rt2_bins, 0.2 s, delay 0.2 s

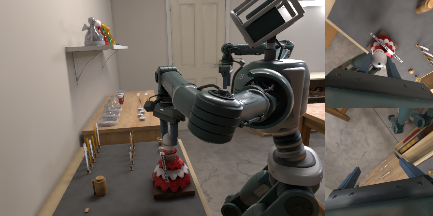R 248 -397 1068, 0 0 -100, 0 100 0, 110. L 310 306 1011, 1 0 -100, 87 -49 1, 39. Base. Camera 25 931 1306, 42 -87 -26, -90 -42 -5

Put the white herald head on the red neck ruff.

0 128 128 128 128 128 128 0 129 126 127 128 128 128 181 128 128 128
